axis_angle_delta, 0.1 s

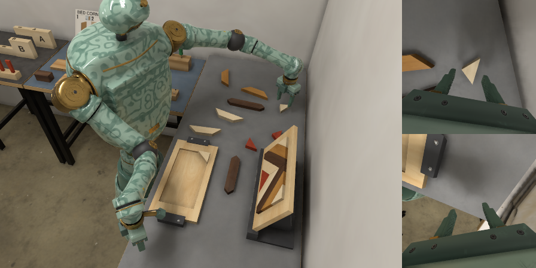R 425 -362 95, -1 -1 -100, 89 -45 -1, 60. L 449 608 53, 0 0 -100, 97 -23 0, 61. Base. Camera 867 -592 1063, -43 54 -72, 78 62 0

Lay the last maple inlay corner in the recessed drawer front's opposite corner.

right position: 0.0 0.0 0.0
left position: -0.1 0.0 -1.0; gripper: 5.6
base: 0.0 0.0 0.0
